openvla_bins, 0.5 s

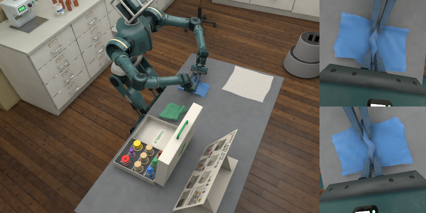R 222 -117 1875, 31 25 92, 86 33 -38, 8. L 258 -172 1921, -20 93 33, -87 -32 38, 11. Base. Camera 1343, -8 -67 -74

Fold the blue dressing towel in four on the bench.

127 125 124 128 128 128 17 128 124 124 127 128 128 16 128 128 128
